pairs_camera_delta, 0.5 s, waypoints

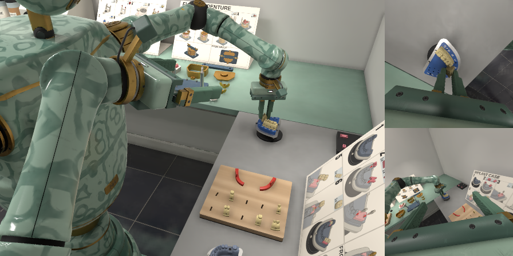R -3 -88 551, 70 -14 70, 66 49 -57, 110. L 252 -46 1097, 1 81 58, -100 1 0, 15. Base. Camera 1533, 0 -82 -58

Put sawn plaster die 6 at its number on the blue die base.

R: position x=+0 y=+0 z=+0 | L: position x=+1 y=+6 z=+1 rotation rx=+0.0 ry=+0.0 rz=+0.0 grip=-15
